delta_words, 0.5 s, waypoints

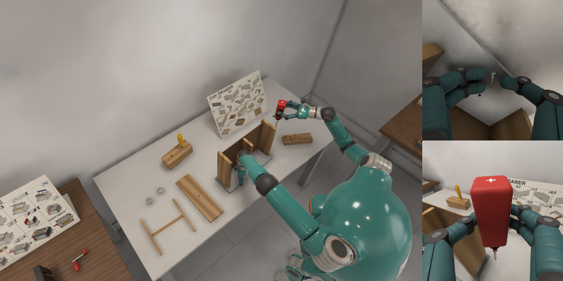R 358 1067 1000, -89 25 37, 38 -1 92, 35, tips 0 -26 144, 12 26 147, -12 26 146. L 149 1386 755, 0 100 0, -10 0 -100, 19, tips 0 18 129, 12 -17 130, -12 -17 130. Base. Camera 1403, -1 80 60, 100 2 0

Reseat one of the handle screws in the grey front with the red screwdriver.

R up 1 close 15t500542476i500464485m500462482 L left 1 close 16t500493500i500509500m500509500 B500500500
